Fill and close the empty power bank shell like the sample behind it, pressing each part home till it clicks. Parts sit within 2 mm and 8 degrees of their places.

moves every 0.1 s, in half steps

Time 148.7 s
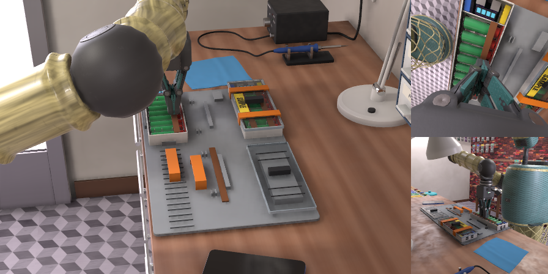C531 R481666562500600500599500514000e473593443

R500512500
R500518500
R498522500
R498530500
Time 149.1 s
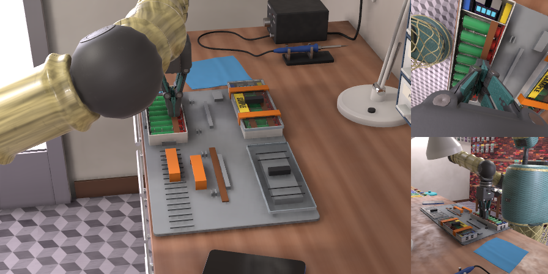C531 R481667562501600501599499514000e473593443

R498532500
hold
hold
R500520500
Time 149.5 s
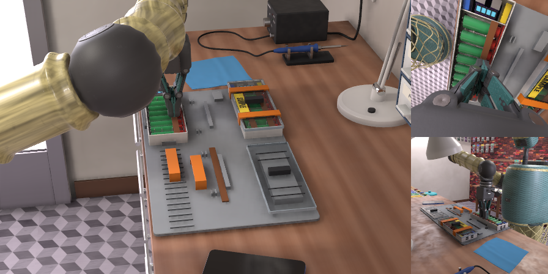C531 R481668562501600501599499514000e473593443

R500508500e504510501
R500494500
R500478498502500500500
R509468486508500500500
